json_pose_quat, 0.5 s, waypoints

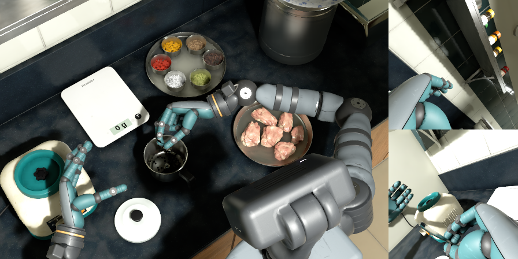R 448 -5 1007, -34 86 -37, 92 38 3, 3, tips 15 38 124, 24 55 126, 7 55 125, -10 42 58, -22 41 52. L 424 160 1110, 8 -99 14, -97 -11 -23, 96, tips 15 12 123, 21 -106 124, 4 -106 125, -13 -107 122, -28 -104 102. Camera -75 298 2132, 39 -29 -87, -58 -81 1
{"right": {"position": [0.448, -0.005, 1.007], "rotation": [0.459, -0.453, -0.693, -0.323], "gripper": 0.003, "thumb": [0.015, 0.038, 0.124], "index": [0.024, 0.055, 0.126], "middle": [0.007, 0.055, 0.125], "ring": [-0.010, 0.042, 0.058], "little": [-0.022, 0.041, 0.052]}, "left": {"position": [0.424, 0.160, 1.110], "rotation": [0.442, 0.427, -0.499, 0.611], "gripper": 0.096, "thumb": [0.015, 0.012, 0.123], "index": [0.021, -0.106, 0.124], "middle": [0.004, -0.106, 0.125], "ring": [-0.013, -0.107, 0.122], "little": [-0.028, -0.104, 0.102]}}

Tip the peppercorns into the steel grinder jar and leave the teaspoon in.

{"right": {"position": [0.444, 0.001, 0.994], "rotation": [0.401, -0.469, -0.732, -0.289], "gripper": 0.000, "thumb": [0.016, 0.044, 0.123], "index": [0.023, 0.052, 0.125], "middle": [0.006, 0.052, 0.123], "ring": [-0.011, 0.042, 0.057], "little": [-0.021, 0.041, 0.052]}}
